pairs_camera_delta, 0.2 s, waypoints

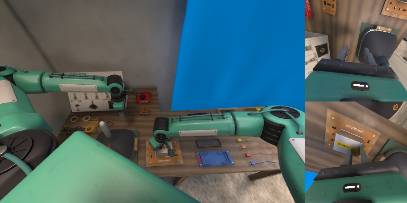R 40 248 632, 0 68 73, -82 42 -39, 24. L -171 65 677, 0 68 74, 5 73 -68, 52. Base. Camera 728, 0 -68 -73

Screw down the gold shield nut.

R: position x=+0 y=+0 z=+1 rotation rx=+0.4 ry=+7.5 rz=+8.0 grip=-24 | L: position x=+0 y=+0 z=+0 | base forward=+0 left=+0 turn_left=+0.0
